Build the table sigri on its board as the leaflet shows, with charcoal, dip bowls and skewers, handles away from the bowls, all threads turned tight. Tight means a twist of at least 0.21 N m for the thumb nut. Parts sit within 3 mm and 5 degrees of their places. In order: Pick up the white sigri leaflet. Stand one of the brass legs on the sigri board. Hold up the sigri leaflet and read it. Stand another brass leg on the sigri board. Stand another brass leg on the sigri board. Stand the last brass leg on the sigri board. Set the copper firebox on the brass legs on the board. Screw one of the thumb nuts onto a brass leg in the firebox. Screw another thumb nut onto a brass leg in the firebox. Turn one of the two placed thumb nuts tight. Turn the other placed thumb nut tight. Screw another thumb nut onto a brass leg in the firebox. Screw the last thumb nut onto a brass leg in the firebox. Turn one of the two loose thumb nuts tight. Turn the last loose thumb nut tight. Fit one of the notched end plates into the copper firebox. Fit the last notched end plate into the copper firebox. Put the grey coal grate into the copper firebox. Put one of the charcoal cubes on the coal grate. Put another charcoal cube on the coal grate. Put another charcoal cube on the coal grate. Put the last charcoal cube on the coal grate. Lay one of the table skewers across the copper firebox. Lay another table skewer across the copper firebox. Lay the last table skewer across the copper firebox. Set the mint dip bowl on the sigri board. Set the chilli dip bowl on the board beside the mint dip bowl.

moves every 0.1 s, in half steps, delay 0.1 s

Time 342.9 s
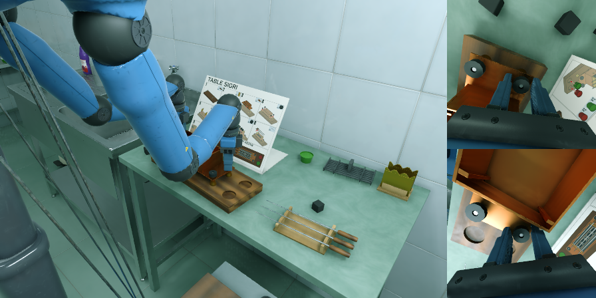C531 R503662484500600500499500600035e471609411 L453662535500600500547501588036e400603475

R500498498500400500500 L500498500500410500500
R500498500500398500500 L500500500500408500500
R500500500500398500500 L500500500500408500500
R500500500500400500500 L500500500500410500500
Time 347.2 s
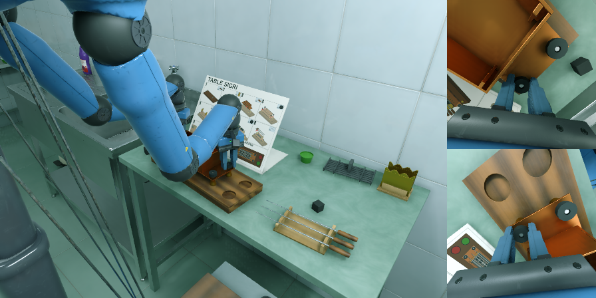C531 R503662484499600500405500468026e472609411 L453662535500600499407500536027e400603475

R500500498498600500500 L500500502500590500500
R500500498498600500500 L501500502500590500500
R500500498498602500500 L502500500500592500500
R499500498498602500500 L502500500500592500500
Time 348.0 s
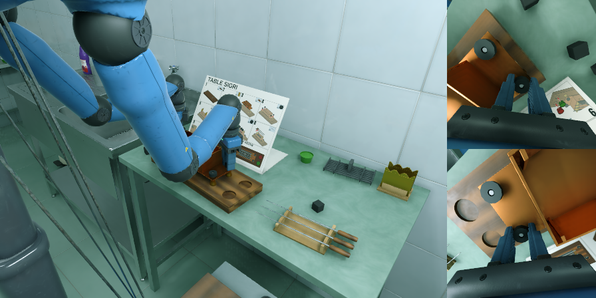C531 R504662484500600500468500595026e471609411 L453662535500600500520500598027e400603475

R498500500498602500500 L502500500498592501500
R498500500498602500500 L502500500498590500500
R498500500500600500500 L502500500498590500500
R498500500500602500500 L502500500498592500500
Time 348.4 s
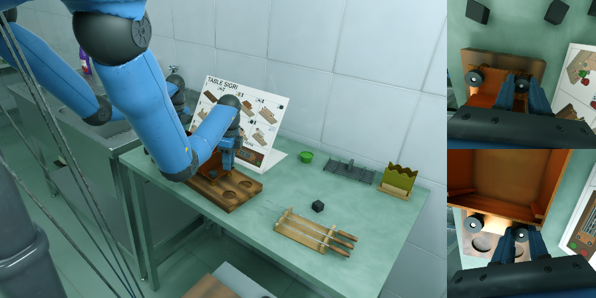C531 R504662484500600500544500590026e471609411 L453662535499600500578501562027e400603475

R498500500500602500500 L500500500498594500500
R498500500500602500500 L500500502500594500500
R498500500500604500500 L501500502500594500500
R500500500500608500500 L502500500500594500500
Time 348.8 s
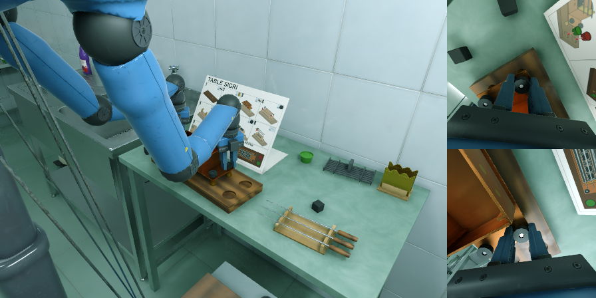C531 R503662484500600500594500535028e471609411 L453662535499600499600501498027e400603475

R500500498500600500500 L500500498500590500500
R499500498500562500500 L500500498500556500500
L500500500500520500500
hold
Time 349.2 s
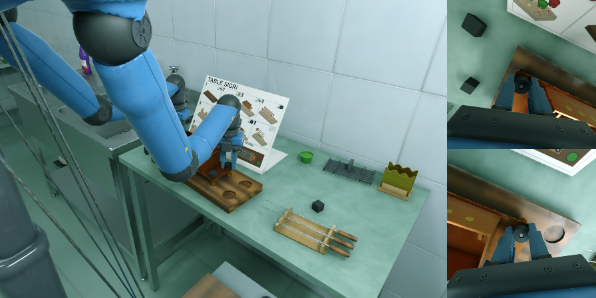C531 R503662484500600500598500480027e471609411 L453662535499600500587501451027e400603475

hold
R500498500500504500510 L500500500500502500510
hold
hold
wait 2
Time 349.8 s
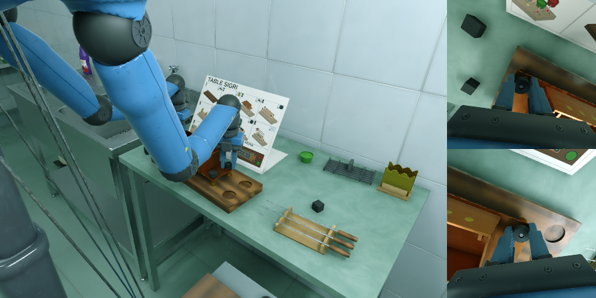C531 R503662484500600500598500479035e471609411 L453662535499600500587501450026e401603475

R500500500
hold
hold
R503470497500498502500 L499472498
R513444489498496501497 L498450501500498500500
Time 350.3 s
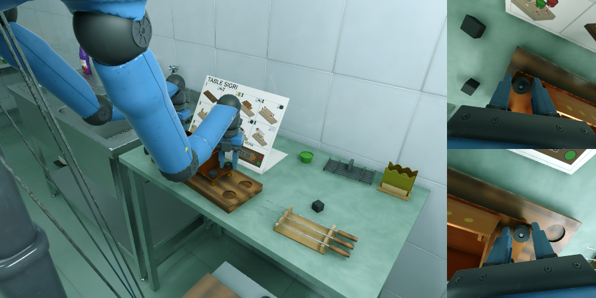C531 R503662484500600500597500478037e471609411 L453662535499600500586501449036e401603475

R540454462496494501500 L489466512500486500500
R565480438494488501500 L481492518498476500500
R577494428491486502500 L488500514498482500500
R582498427489486502500
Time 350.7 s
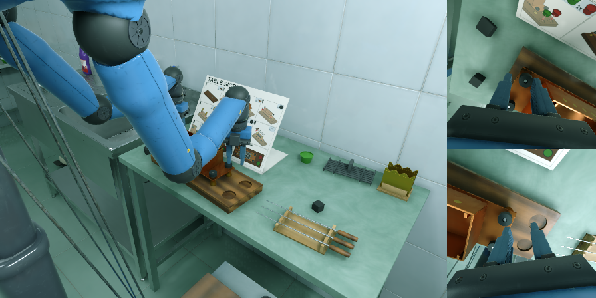C531 R512653476499600497599500483034e474610409 L451656537500600499591500458036e400603477

R582500427490486500500
R580500427490486500497
R580500427490486500500
R580500427492486500500
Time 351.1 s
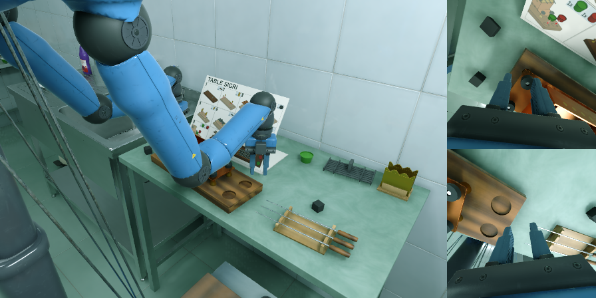C531 R530653460499599490600500494031e480609405 L451656538500600499592500461036e400603477

R580500427490486500500
R579500429490486498497
R581500429490486498500
R582500427490486498500
